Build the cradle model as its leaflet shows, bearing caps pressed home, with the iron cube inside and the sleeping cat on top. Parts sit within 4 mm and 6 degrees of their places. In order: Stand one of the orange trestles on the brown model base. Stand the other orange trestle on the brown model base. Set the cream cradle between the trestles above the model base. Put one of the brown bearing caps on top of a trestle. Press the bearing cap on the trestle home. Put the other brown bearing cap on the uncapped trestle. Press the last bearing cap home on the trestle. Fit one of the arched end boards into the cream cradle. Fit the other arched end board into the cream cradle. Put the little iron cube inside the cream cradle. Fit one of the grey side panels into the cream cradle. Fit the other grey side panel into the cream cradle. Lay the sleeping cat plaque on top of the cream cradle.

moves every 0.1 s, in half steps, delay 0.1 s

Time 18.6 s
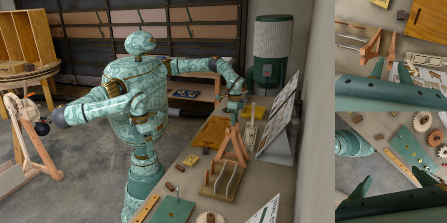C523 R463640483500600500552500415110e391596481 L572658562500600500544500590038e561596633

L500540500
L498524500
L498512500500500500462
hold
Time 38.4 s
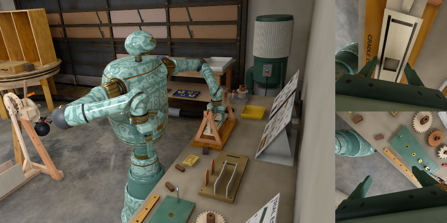C523 R463640483500600500552500415110e391597481 L562696640500600500590500456072e545614705

L500518500
L500518500
hold
L498500500
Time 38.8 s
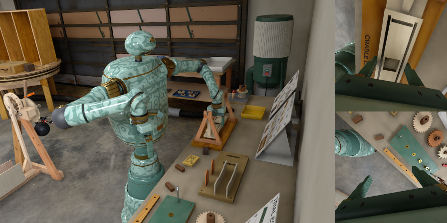C523 R463640483500600500552500415110e391597481 L562700640500600500590500456072e545615704

hold
hold
L498500502500500500514
hold
L500500500
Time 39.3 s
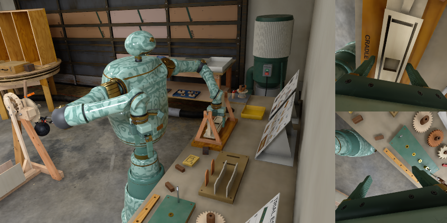C523 R463640483500600500552500415110e391597481 L562700640500600500590500456086e545615704

hold
L500488500
L500468500
L496452494
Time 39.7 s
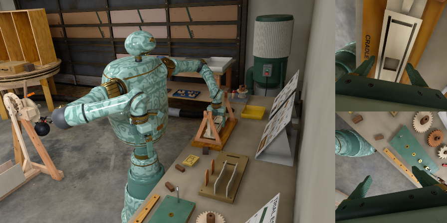C523 R463640483500600500552500415110e391597481 L562698640500600500590500456086e545615704

L492446482
L481440460
L470430435
L464424421500502500500e541494445
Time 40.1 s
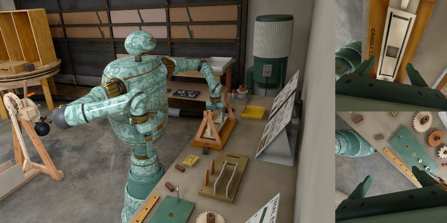C523 R463640483500600500552500415110e391597481 L559686634500600500590500456086e546613704

L460426413500504500500e548490429
L454434405500504500500
L450446399500504502500
L446464397500506502500
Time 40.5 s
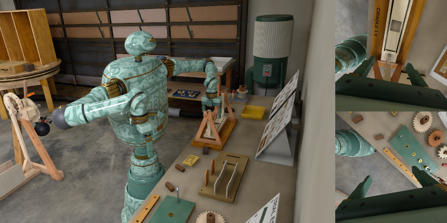C523 R463640483500600500552500415110e392597481 L550671615501600500589499454086e555611690

L444486399500506500500
L438508401500504500500
L434524404500504500500
L430538406498506500488
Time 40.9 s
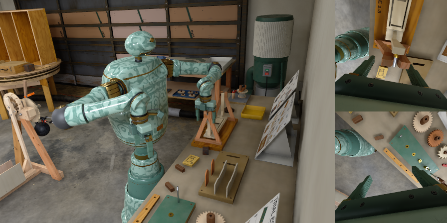C523 R463640483500600500552500415110e392597481 L538670594500600501587500451086e563611664

L428550408498506500500
L426556412498506500500
L426558414498508500500e464554397
L428558414498508502500
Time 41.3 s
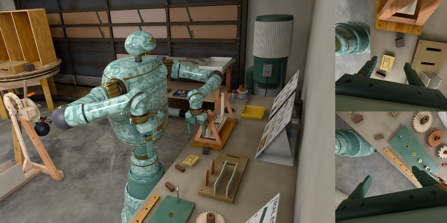C523 R463640483500600500552500415110e392597481 L523680575501600501585500447074e561618638

L428560414498510502500
L428560416498512500500
L430558418498514500500
L438552425498518500500
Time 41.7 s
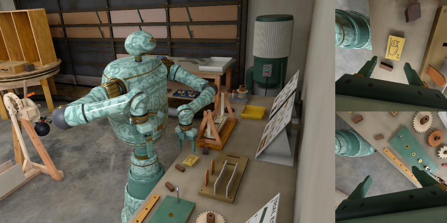C523 R463640483500600500552500415110e392597481 L507692556500600501580501440074e549628617

L451542441498520500500
L469528463496522500500
L488514484498522500500
L500504498498518500500
